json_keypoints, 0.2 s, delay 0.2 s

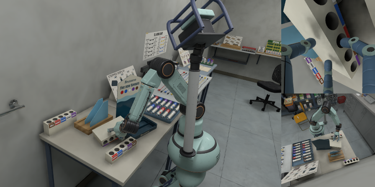R 353 267 87, 64 -42 -64, -4 82 -57, 54, tips 0 -35 147, 30 17 147, -30 18 147. Base. Camera -245 1163 853, 41 -81 -41, -86 -49 11
{"arm": {"points": [276.3, 317.4, 164.1, 354.3, 236.7, 108.0, 351.4, 297.2, 65.5], "thumb": [0.0, -35.0, 146.6], "index": [30.2, 17.3, 147.0], "middle": [-30.4, 17.8, 146.9]}, "base": [0.0, 0.0, 0.000]}

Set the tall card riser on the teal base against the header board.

{"arm": {"points": [291.4, 310.1, 160.1, 370.4, 229.5, 105.0, 367.6, 289.8, 62.3], "thumb": [0.0, -35.1, 146.6], "index": [30.2, 17.2, 146.9], "middle": [-29.9, 17.4, 147.0]}}
